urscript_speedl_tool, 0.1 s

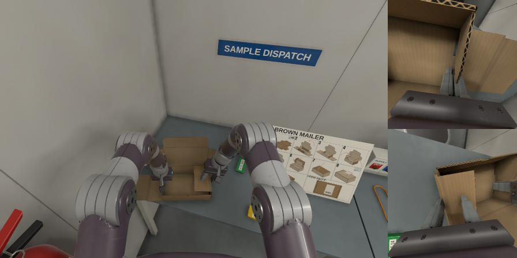R 65 790 478, -32 95 -2, -95 -32 -2, 43. L -148 857 499, 1 99 14, -100 1 1, 7. Base. Camera 873, 0 69 72, 100 0 0

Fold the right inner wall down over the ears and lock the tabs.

speedl(in_tool([-0.009, -0.014, 0.051, 0.67, -0.09, 0.01]), a=5) # right
rq_move(153) # right
speedl(in_tool([0.000, 0.000, 0.000, 0.00, 0.00, 0.00]), a=5) # left
rq_move(240) # left
set_base([0.000, 0.000, 0.00])
